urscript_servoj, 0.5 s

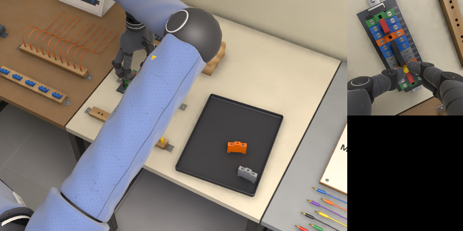R joints 114 -5 -115 85 -70 32 10, 712 205 894, -11 -8 -99, -97 21 9, 15, tips 0 -11 176, 15 12 177, -15 42 178. Torso joints 573. Base. Camera 27 -706 2181, 40 44 -80, 72 -69 -2
servoj([1.9896, -0.0889, -2.0125, 1.4829, -1.2194, 0.5648, 0.1754])
rq_move(229)
set_thumb([0.000, -0.011, 0.176])
set_index([0.015, 0.012, 0.177])
set_middle([-0.015, 0.042, 0.178])
set_torso([0.573])
set_base([0.000, 0.000, 0.0000])

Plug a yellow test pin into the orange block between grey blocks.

servoj([1.9895, -0.0881, -2.0122, 1.4826, -1.2194, 0.5659, 0.1742])
rq_move(253)
set_thumb([0.000, -0.005, 0.173])
set_index([0.015, 0.004, 0.175])
set_base([0.000, 0.000, 0.0002])
